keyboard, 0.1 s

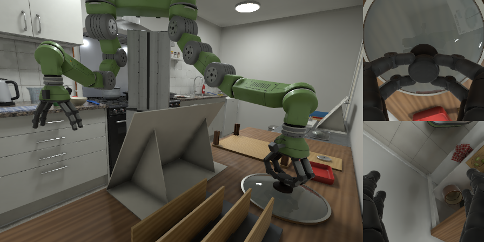R -461 190 675, 0 100 0, 100 0 -2, 126, tips 18 -74 147, 18 74 147, -18 74 147, -18 -74 147. L 330 292 507, 1 100 0, -43 0 90, 23, tips 18 20 129, 18 -19 129, -18 -18 129, -18 18 129. Base. Camera 1192, 1 22 97, 100 -4 0

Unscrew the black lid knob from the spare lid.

L> q6 thumb 0 2 1 index 0 -3 1 middle 0 -3 1 ring 0 3 1
